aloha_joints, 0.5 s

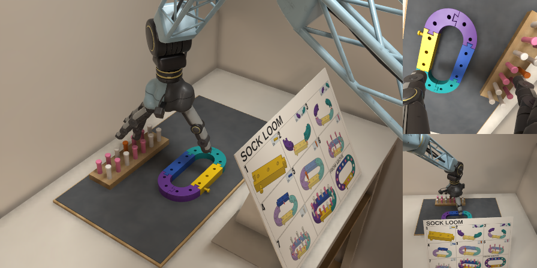R joints 4 55 -21 82 23 47 -53, 806 -234 102, 0 -1 -100, 94 35 0, 152, tips 0 -90 177, 30 121 160, 0 91 178, -30 123 158. Torso joints 554. Base. Camera 205 522 823, 45 -67 -59, -82 -57 2
[0.074, 0.967, -0.366, 1.432, 0.409, 0.816, -0.931, 1.00, 0.000, -0.090, 0.177, 0.030, 0.121, 0.160, 0.000, 0.091, 0.178, -0.030, 0.123, 0.158, 0.554, 0.000, 0.000, 0.000]

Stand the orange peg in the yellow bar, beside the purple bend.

[0.089, 0.955, -0.338, 1.427, 0.384, 0.812, -1.012, 0.89, 0.000, -0.079, 0.176, 0.030, 0.125, 0.157, 0.000, 0.076, 0.178, -0.030, 0.125, 0.157, 0.554, 0.000, 0.000, 0.000]
